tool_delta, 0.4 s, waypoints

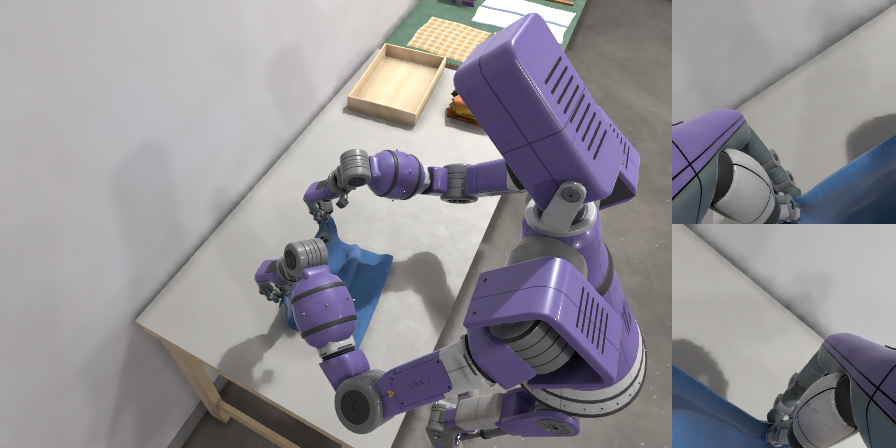R -41 968 798, 10 99 -4, -91 10 39, 0, tips 15 38 125, 21 53 126, 4 48 126, -13 47 121. L -133 969 578, 10 99 -4, 91 -11 -39, 0, tips 15 -38 125, 21 -52 126, 4 -49 126, -13 -47 122. Base. Camera 1091, 0 78 63, 100 0 0

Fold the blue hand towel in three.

R500458495494501500500t507548471i497471485m502484491r500500500 L500543496506500500500t507454471i497529485m502515491r500500500 B500500500
